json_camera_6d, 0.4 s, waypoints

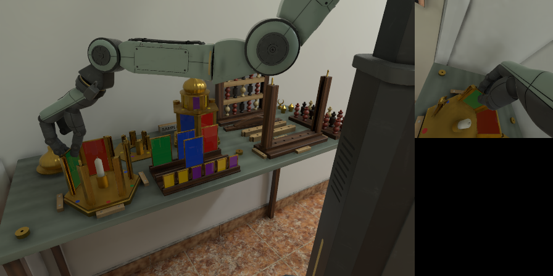R -343 32 627, -3 90 43, -100 -2 -3, 0, tips 19 47 148, 31 66 150, 9 64 150, -13 52 67. Base. Camera 423, -1 -90 -43
{"arm": {"position": [-0.343, 0.032, 0.627], "rotation": [0.020, 0.428, -0.903, -0.999, -0.021, -0.032], "gripper": 0.000, "thumb": [0.019, 0.047, 0.148], "index": [0.031, 0.066, 0.150], "middle": [0.009, 0.064, 0.150], "ring": [-0.013, 0.052, 0.067]}, "base": [0.000, 0.000, 0.000]}

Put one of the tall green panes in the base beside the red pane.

{"arm": {"position": [-0.344, 0.032, 0.627], "rotation": [0.019, 0.428, -0.904, -0.999, -0.021, -0.031], "gripper": 0.002, "thumb": [0.020, 0.045, 0.148], "index": [0.030, 0.067, 0.150], "middle": [0.009, 0.066, 0.150], "ring": [-0.013, 0.052, 0.067]}, "base": [0.000, 0.000, 0.000]}
